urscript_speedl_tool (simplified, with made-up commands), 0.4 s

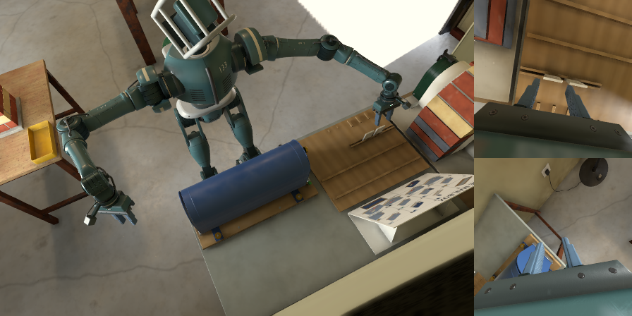R -462 956 296, 12 96 -26, -98 16 13, 36. L 573 1163 802, 10 97 -22, -91 0 -42, 51. Base. Camera 2023, -8 87 48, 100 9 0

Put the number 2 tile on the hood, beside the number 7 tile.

right: speedl(in_tool([0.000, 0.000, 0.000, 0.00, 0.00, 0.00]), a=5)
right: rq_move(172)
left: speedl(in_tool([-0.002, -0.003, 0.008, 0.00, 0.00, 0.00]), a=5)
left: rq_move(137)
set_base([0.000, 0.000, 0.000])
